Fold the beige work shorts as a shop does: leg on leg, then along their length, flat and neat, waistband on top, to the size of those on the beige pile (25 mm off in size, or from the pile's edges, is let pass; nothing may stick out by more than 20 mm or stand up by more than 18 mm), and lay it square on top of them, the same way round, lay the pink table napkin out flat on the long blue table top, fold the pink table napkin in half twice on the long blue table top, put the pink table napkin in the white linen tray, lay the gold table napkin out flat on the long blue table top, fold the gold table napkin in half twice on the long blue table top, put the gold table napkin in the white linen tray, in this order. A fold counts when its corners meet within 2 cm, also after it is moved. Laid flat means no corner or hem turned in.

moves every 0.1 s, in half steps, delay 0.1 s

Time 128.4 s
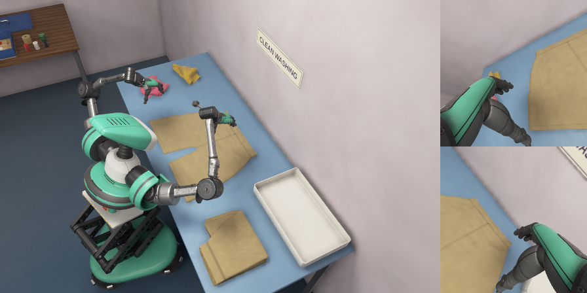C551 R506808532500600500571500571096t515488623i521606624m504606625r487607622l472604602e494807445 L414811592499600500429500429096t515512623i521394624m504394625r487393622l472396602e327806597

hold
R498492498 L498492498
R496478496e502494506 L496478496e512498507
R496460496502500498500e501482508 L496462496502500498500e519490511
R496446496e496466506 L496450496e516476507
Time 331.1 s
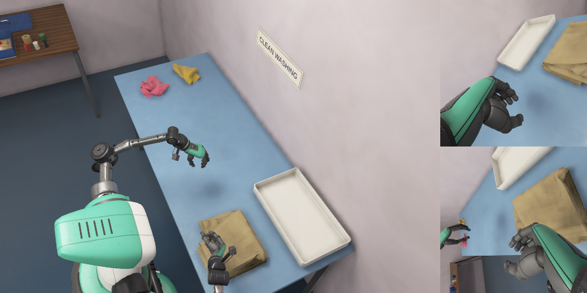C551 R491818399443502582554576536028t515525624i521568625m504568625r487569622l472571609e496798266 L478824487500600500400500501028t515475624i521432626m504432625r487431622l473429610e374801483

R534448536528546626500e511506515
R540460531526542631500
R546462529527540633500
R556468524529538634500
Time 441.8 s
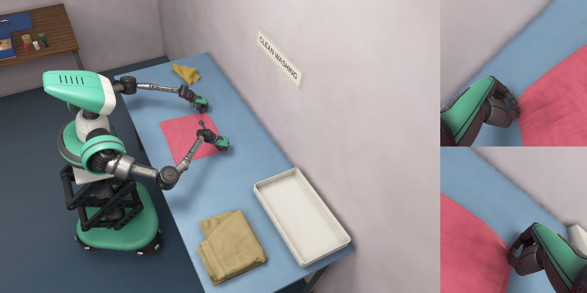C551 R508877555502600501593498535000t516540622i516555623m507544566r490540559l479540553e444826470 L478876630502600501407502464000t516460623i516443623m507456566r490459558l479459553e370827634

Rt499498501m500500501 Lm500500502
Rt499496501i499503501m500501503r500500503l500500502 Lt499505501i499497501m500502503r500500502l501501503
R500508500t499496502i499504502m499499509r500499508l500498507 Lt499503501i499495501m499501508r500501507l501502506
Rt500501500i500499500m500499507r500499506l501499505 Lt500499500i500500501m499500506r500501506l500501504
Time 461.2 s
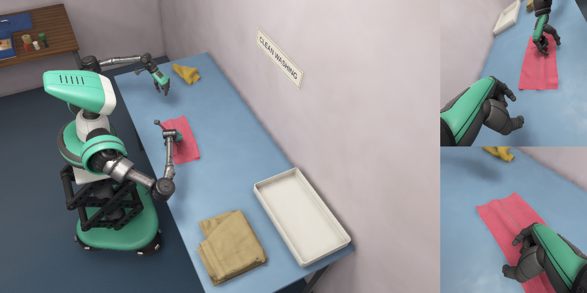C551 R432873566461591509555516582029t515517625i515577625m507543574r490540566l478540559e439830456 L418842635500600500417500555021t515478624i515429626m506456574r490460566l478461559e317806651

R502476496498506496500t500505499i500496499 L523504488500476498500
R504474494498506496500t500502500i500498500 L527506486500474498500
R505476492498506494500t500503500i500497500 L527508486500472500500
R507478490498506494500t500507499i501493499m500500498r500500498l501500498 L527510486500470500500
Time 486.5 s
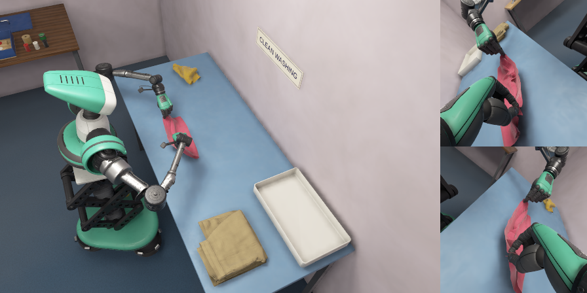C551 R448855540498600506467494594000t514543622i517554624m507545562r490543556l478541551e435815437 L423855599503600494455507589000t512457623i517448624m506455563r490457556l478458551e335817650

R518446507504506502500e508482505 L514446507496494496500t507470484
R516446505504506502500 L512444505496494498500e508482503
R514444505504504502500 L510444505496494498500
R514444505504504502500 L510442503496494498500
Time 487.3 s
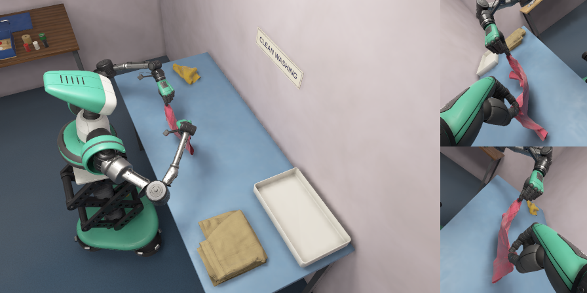C551 R455832543497599512474487596000t514543622i517554624m507545562r490543556l478541551e438809440 L428831601507599489447513584000t512457623i517448624m506455563r490457556l478458551e338811651

R498442496506506500500 L498442498496492498500
R496442496504506500500 L496442498496492498500
R496442496504506502500e500478498 L494442496496492496500
R496442496504506502500 L492442499496492496500
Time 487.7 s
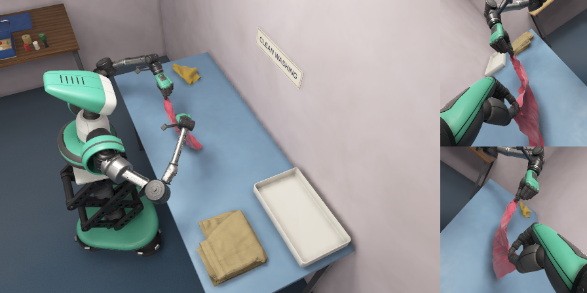C551 R455819542497599516478484596000t514543622i517554624m507545562r490543556l478541551e438807440 L428819600510599486442517580000t512458623i517448624m506455563r490457556l478458551e339808651

R492444495504508502500 L492442497496492496500
R490444493504506502500 L490444495496492498500
R490444493506506502500 L488442493496492498500
R488444493506506500500 L488444493496494498500e496478502
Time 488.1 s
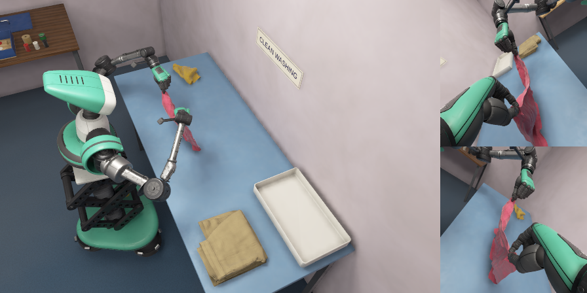C551 R453807541496598519483481597000t514543622i517553624m507545562r490543556l478541551e438802439 L426807600513598484438520576000t512458623i517448624m506455563r490457556l478458551e338805651

R485450491504506500500 L488450495498494496500
R487456491502504502500 L488456495498494496500
R490468495502504502500 L490468495498496498500
R492478497 L492478497498496500500
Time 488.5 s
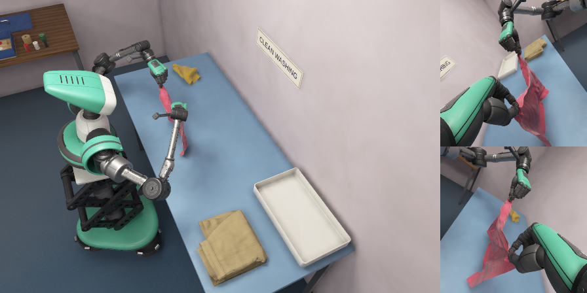C551 R451797540497597522487477596000t514543622i517553624m507545562r490543556l478541551e438800439 L424796598516597483435523572000t512458623i517448624m506455563r490457556l478458551e338801652

R496490498 L496488498498498500500
hold
hold
hold
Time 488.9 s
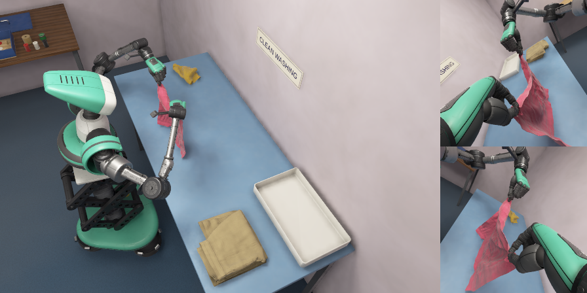C551 R450794539497597523488477596000t514543622i517553624m507545562r490543556l478541551e438799439 L423793598516597482434524571000t512458623i517448624m506455563r490457556l478458551e338800652

hold
hold
hold
hold
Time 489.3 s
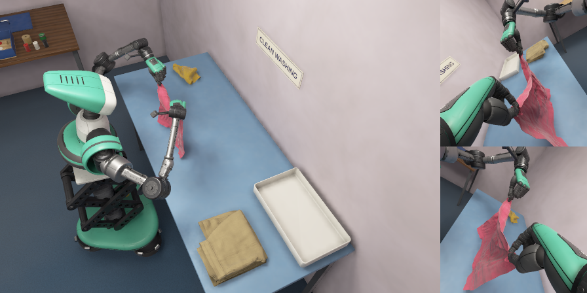C551 R450794539497597523488477596000t514543622i517553624m507545562r490543556l478541551e438799439 L423793598516597482434524571000t512458623i517448624m506455563r490457556l478458551e338800652

hold
hold
hold
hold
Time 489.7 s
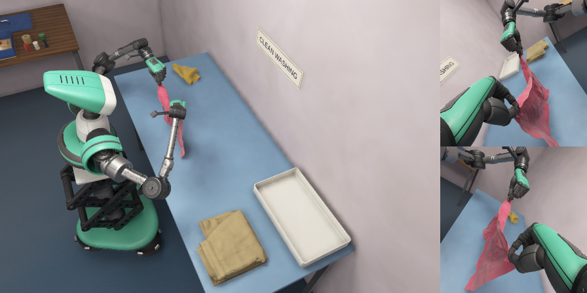C551 R450794540497597523488477596000t514543622i517553624m507545562r490543556l478541551e438799439 L423793598516597482434524571000t512458623i517448624m506455563r490457556l478458551e338800652

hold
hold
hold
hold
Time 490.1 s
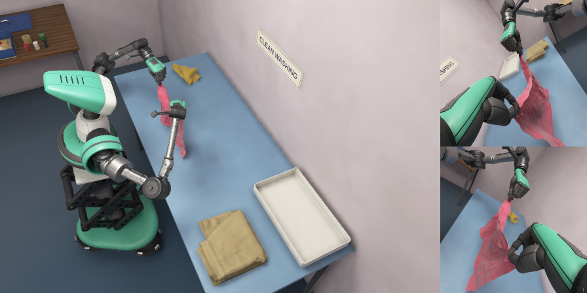C551 R450794540497597523488477596000t514543622i517553624m507545562r490543556l478541551e438799439 L423793598516597482434524571000t512458623i517448624m506455563r490457556l478458551e338800652

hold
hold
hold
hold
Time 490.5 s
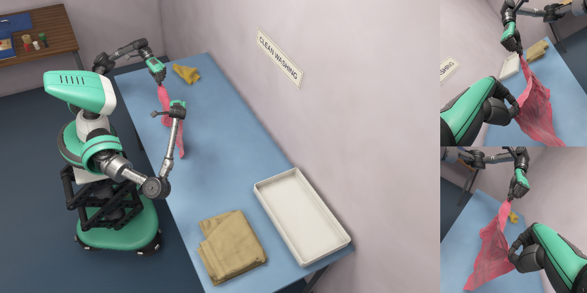C551 R450794540497597523488477596000t514543622i517553624m507545562r490543556l478541551e438799439 L423793598516597482434524571000t512458623i517448624m506455563r490457556l478458551e338800652

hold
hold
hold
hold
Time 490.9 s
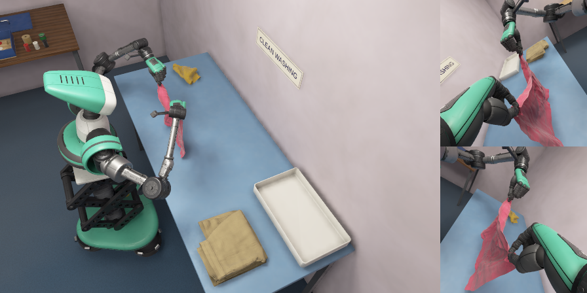C551 R450794540497597523488477596000t514543622i517553624m507545562r490543556l478541551e438799439 L423793598516597482434524571000t512458623i517448624m506455563r490457556l478458551e338800652

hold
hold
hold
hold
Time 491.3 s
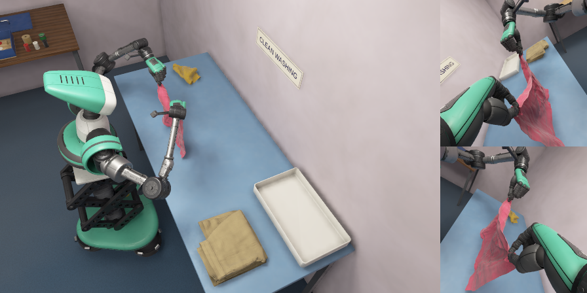C551 R450794540497597523488477596000t514543622i517553624m507545562r490543556l478541551e438799439 L423793598516597482434524571000t512458623i517448624m506455563r490457556l478458551e338800652

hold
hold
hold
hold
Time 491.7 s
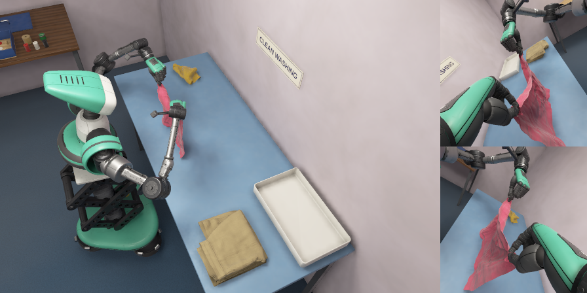C551 R450794540497597523488477596000t514543622i517553624m507545562r490543556l478541551e438799439 L423793598516597482434524571000t512458623i517448624m506455563r490457556l478458551e338800652

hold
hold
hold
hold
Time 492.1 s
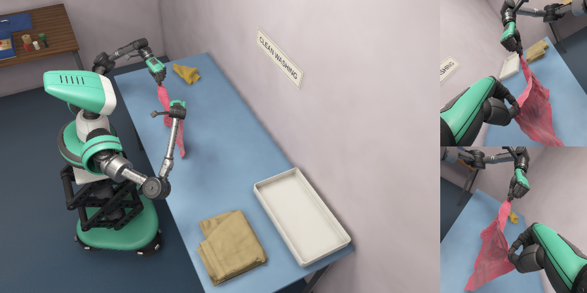C551 R450794540497597523488477596000t514543622i517553624m507545562r490543556l478541551e438799439 L423793598516597482434524571000t512458623i517448624m506455563r490457556l478458551e338800652

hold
R500496498 L498498500
R500492498502500500500 L498494500
R500488496 L496490502
R500486494 L496486502500502500500
R498484494500498500500 L494484502
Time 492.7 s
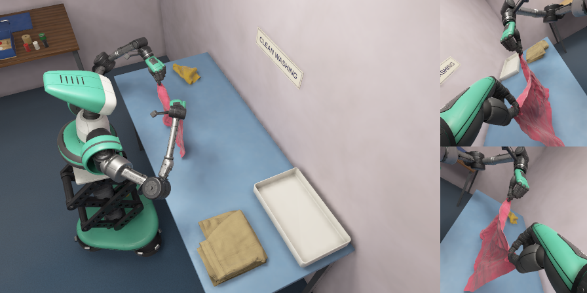C551 R450792539497597524488476596000t514543622i517553624m507545562r490543556l478541551e438799439 L422792598516597482434524571000t512458623i517448624m506455563r490457556l478458551e338800652

R498482494e500488502 L494482502500502500500
R498482494 L494482502500502500500
R499482492 L494482502
R500484494502498500500 L496484502502502500500
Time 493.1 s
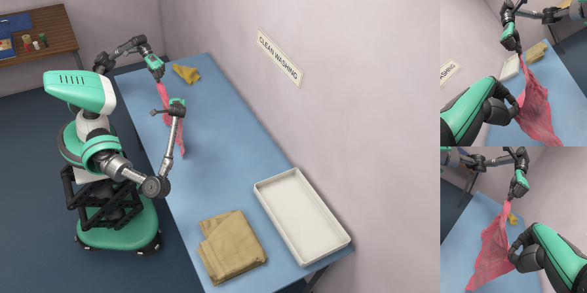C551 R449789538497597524487476596000t514543622i517553624m507545562r490543556l478541551e438797439 L421789599516597482435524572000t512458623i517448624m506455563r490457556l478458551e339799651

R500484496 L496486502
R500488496 L496490500500502500500
R500492496 L498492500
hold
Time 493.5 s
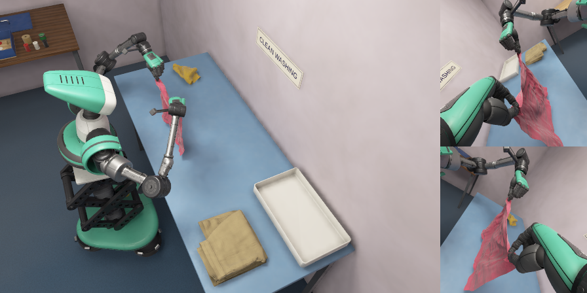C551 R449786537497597525486475596000t514542622i517554624m507545562r490543556l478541551e438796439 L420786599516597482436524573000t512458623i517448624m506455563r490457556l478458551e340798651

Ri505473485
hold
hold
Rt506529485 L498500500
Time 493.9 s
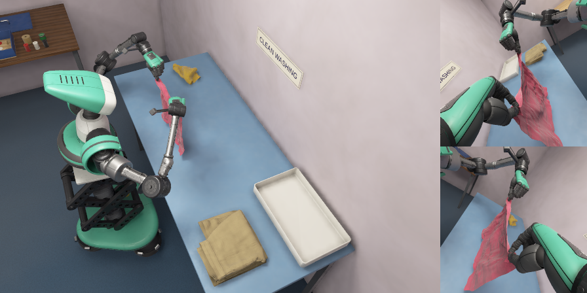C551 R449786537497597525486475596000t514542623i517553624m507545562r490543556l478541551e438796439 L421786599516597482436524573000t512457623i517448624m506455563r490457556l478458551e340798651

hold
hold
hold
hold
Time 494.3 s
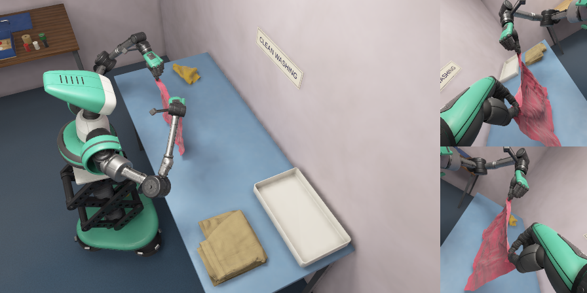C551 R449786537497597525486475596000t514543623i517553624m507545562r490543556l478541551e438796439 L420786599516597482436524573000t512457623i517448624m506455563r490457556l478458551e340798651

hold
hold
R498498500
hold
